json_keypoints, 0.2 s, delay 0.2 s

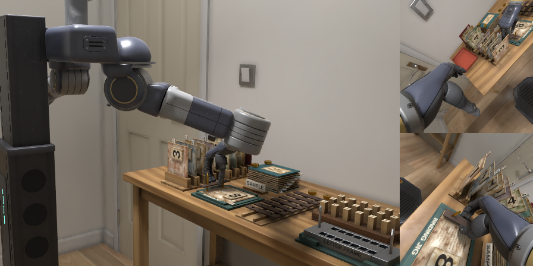R 458 -71 39, 0 -1 -100, -4 100 -1, 23, tips 15 26 124, 24 64 126, 6 64 126, -10 40 61, -22 41 51. L 307 276 259, -12 0 -99, -96 24 12, 96, tips 15 12 123, 21 -106 124, 4 -106 125, -13 -107 122, -28 -104 102. Base. Camera -396 -1170 443, 57 80 -18, 81 -58 2
{"right": {"points": [457.8, -70.1, 159.2, 459.4, -92.0, 39.4, 457.5, -49.5, 39.1], "thumb": [15.2, 26.5, 124.5], "index": [24.2, 63.7, 126.1], "middle": [6.4, 64.3, 125.8], "ring": [-9.6, 40.0, 60.5], "little": [-21.7, 41.3, 51.2]}, "left": {"points": [321.4, 276.5, 377.8, 250.9, 289.7, 265.5, 362.8, 262.4, 251.9], "thumb": [15.1, 12.0, 123.1], "index": [21.1, -105.7, 124.2], "middle": [4.0, -106.2, 125.3], "ring": [-12.5, -106.9, 121.5], "little": [-28.1, -104.4, 102.2]}, "base": [0.0, 0.0, 0.000]}

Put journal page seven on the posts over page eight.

{"right": {"points": [457.9, -70.3, 159.3, 459.7, -98.7, 39.4, 457.2, -43.3, 39.1], "thumb": [15.2, 21.9, 124.5], "index": [23.8, 72.2, 126.2], "middle": [6.4, 71.7, 125.8], "ring": [-9.5, 40.0, 63.1], "little": [-21.3, 39.7, 56.1]}, "left": {"points": [321.3, 276.4, 377.9, 250.7, 289.7, 265.6, 362.7, 262.3, 252.0]}, "base": [-0.2, 0.1, 0.000]}
